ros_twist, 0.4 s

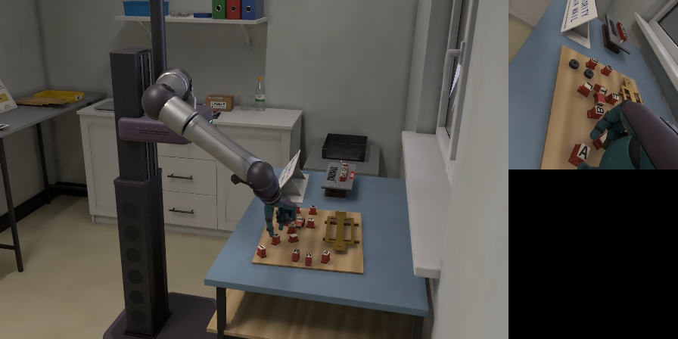R 482 -280 56, 0 0 -100, 36 93 0, 20, tips 15 22 124, 15 72 125, 6 43 74, -10 40 66, -22 40 59. Base. Camera 750 -1660 750, -22 91 -34, 97 24 1

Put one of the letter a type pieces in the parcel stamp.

twist: {linear: {x: 0.002, y: 0.005, z: -0.050}, angular: {x: 0.01, y: -0.02, z: 0.02}}
gripper: {position: 0.002}
thumb: {thumb_x: 0.002, thumb_y: 0.047, thumb_z: -0.010}
index: {index_x: 0.005, index_y: -0.042, index_z: -0.010}
middle: {middle_x: -0.001, middle_y: -0.002, middle_z: -0.007}
ring: {ring_x: 0.000, ring_y: 0.002, ring_z: -0.005}
little: {little_x: 0.002, little_y: 0.000, little_z: -0.005}
cmd_vel: {linear: {x: 0.000, y: 0.000}, angular: {z: 0.000}}
